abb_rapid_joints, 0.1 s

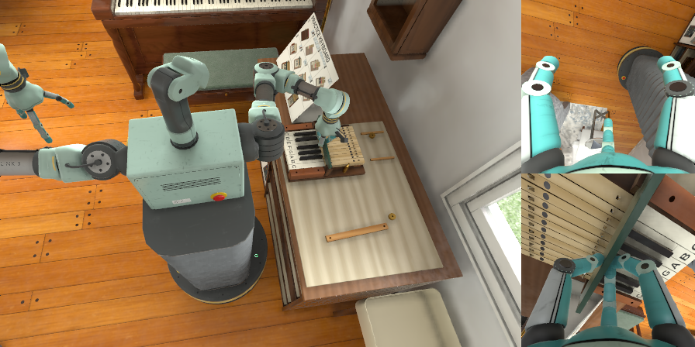R joints 74 6 92 134 64 122 -85, 201 -502 107, 1 -8 -100, 10 99 -7, 4, tips 0 -15 145, 7 5 143, -3 5 145. L joints 130 89 -100 123 -136 151 -76, 289 454 300, 0 0 -100, 64 -77 0, 142, tips 0 82 147, 71 -41 147, -71 -41 147. Torso joints 334. Base. Camera -415 -82 1082, 46 -13 -88, -18 -98 5
T_ROB_R: MoveAbsJ [73.9,6.1,92.3,134.3,63.6,121.9,-85.0], vmax, fine, tool0;
T_ROB_R: g_MoveTo 3.5;
T_ROB_R: Set_thumb [0.0,-14.7,145.1];
T_ROB_R: Set_index [6.9,5.3,143.0];
T_ROB_R: Set_middle [-2.6,5.3,144.5];
T_ROB_L: MoveAbsJ [129.8,89.4,-100.3,122.8,-135.6,151.4,-75.8], vmax, fine, tool0;
T_ROB_L: g_MoveTo 142.1;
T_ROB_L: Set_thumb [0.0,82.0,146.6];
T_ROB_L: Set_index [71.1,-41.0,146.5];
T_ROB_L: Set_middle [-71.1,-41.0,146.5];
Set_torso [334.4];
Set_base [0.0,0.0,0.0];

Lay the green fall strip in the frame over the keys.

T_ROB_R: MoveAbsJ [73.6,6.2,92.5,134.3,63.9,121.9,-85.0], vmax, fine, tool0;
T_ROB_R: g_MoveTo 21.7;
T_ROB_R: Set_thumb [0.0,10.3,130.3];
T_ROB_R: Set_index [-18.0,-10.5,121.9];
T_ROB_R: Set_middle [22.5,-13.5,119.4];
T_ROB_L: MoveAbsJ [129.8,89.4,-100.3,122.8,-135.6,151.5,-75.9], vmax, fine, tool0;
Set_base [-0.1,0.0,0.0];
